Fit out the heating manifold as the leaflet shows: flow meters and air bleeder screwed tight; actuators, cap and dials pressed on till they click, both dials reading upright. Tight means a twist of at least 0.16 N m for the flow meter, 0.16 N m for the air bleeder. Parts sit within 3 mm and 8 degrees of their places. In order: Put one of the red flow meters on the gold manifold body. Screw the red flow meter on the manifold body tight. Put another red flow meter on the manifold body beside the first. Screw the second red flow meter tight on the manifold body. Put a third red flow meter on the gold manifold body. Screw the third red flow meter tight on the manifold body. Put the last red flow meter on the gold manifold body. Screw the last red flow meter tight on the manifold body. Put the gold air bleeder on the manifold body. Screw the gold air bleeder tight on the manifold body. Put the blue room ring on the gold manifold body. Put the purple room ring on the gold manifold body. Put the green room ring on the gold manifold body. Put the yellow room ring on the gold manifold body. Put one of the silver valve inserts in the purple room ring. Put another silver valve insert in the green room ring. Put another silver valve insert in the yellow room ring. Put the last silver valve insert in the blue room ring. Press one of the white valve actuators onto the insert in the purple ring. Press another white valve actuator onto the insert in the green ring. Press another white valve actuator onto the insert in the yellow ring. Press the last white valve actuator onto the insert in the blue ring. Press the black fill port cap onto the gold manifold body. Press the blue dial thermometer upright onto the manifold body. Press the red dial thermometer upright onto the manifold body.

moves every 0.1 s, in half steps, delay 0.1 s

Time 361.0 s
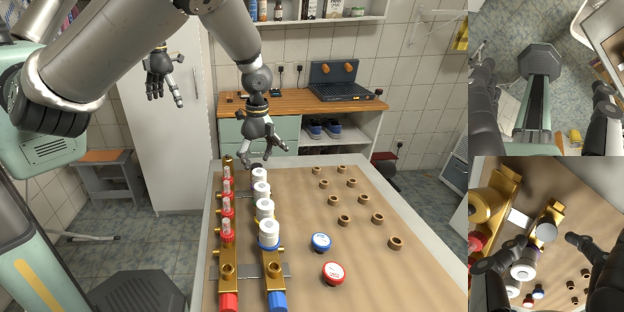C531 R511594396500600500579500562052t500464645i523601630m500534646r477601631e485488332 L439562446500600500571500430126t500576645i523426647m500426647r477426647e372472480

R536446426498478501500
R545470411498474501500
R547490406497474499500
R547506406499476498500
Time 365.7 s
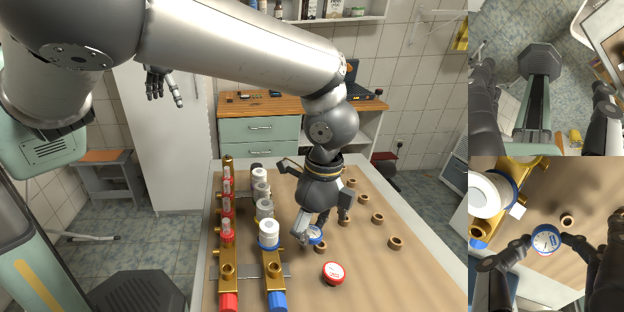C531 R529595328501600500584499555035t500473644i523585642m500525646r477581643e466495295 L439562446500600500571500430126t500576645i523426647m500426647r477426647e372472480

R426468449501588502500i500498501
R432478453501584502500
R444490461499572503500
R460504472499552503500i500498501
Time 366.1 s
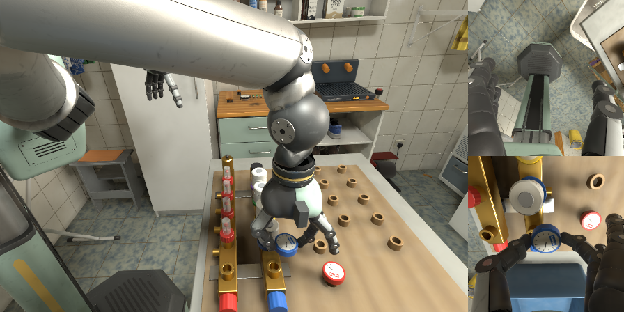C531 R516590319500600500600500502035t500473644i523583643m500525646r477578645e454493288 L439562446500600500571500430126t500576645i523426647m500426647r477426647e372472480

R475510482500530500500
R488506492500512500500
hold
hold
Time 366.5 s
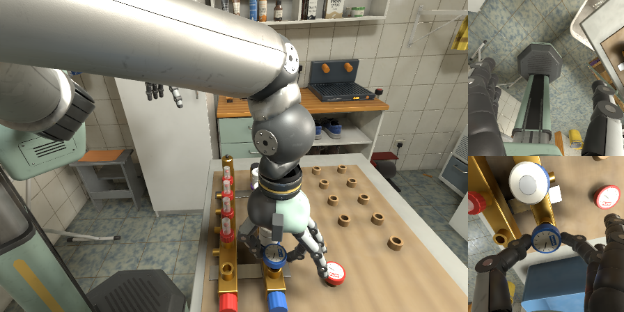C531 R512592316500600500598500482035t500473644i523582644m500525646r477578645e449493285 L439562446500600500571500430126t500576645i523426647m500426647r477426647e372472480

hold
R498502501
R498506501500498500500
R498508501500496500500
R498508501
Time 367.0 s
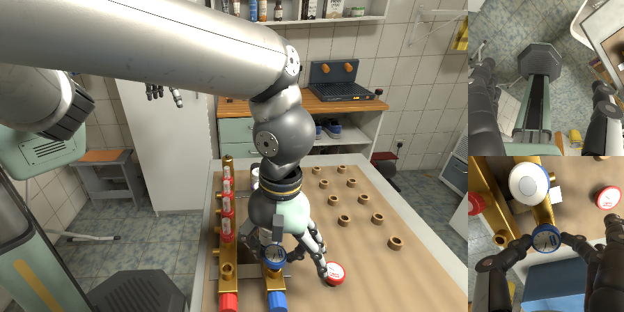C531 R512593316500600500599500483035t500473644i523582644m500525646r477578645e450493285 L439562446500600500571500430126t500576645i523426647m500426647r477426647e372472480

R496508502
R496506502
R496506500
R497506499
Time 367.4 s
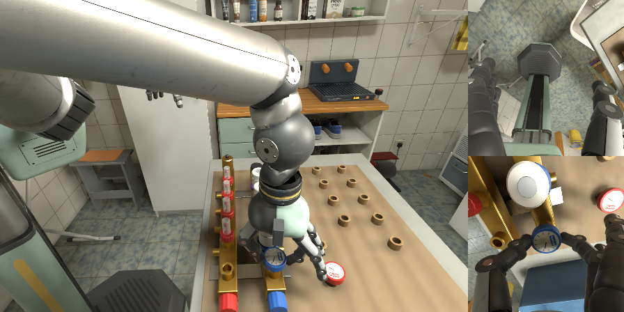C531 R512595316499600500599501484035t500473644i523582644m500525646r477578645e451494285 L439562446500600500571500430126t500576645i523426647m500426647r477426647e372472480

R496508500
R497498499
hold
hold
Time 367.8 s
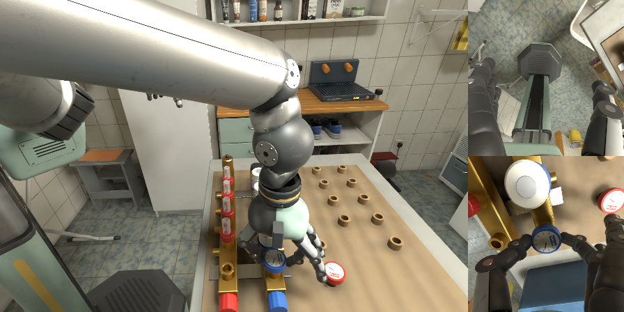C531 R512596316500600500599500484035t500473644i523582644m500525646r477578645e451494285 L439562446500600500571500430126t500576645i523426647m500426647r477426647e372472480

hold
hold
R496498502
hold
R496504500
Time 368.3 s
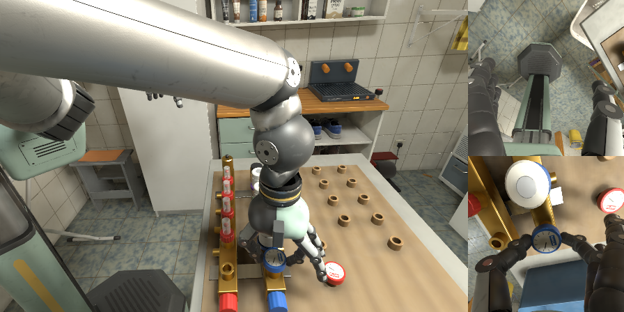C531 R512596316500600500599500484035t500473644i523582644m500525646r477578645e451494285 L439562446500600500571500430126t500576645i523426647m500426647r477426647e372472480

R496510500
R496514500
R498516501
R498518501
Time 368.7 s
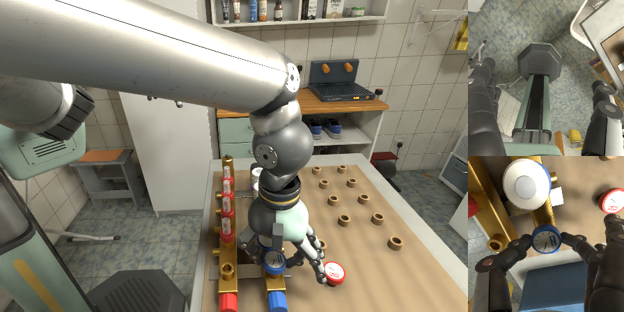C531 R512597316500600500599500484034t500473644i523582644m500525646r477578645e451495285 L439562446500600500571500430126t500576645i523426647m500426647r477426647e372472480

R497522499
R497522499
R498518501t500522492i500499500m500467487
Rt500523492m500466486
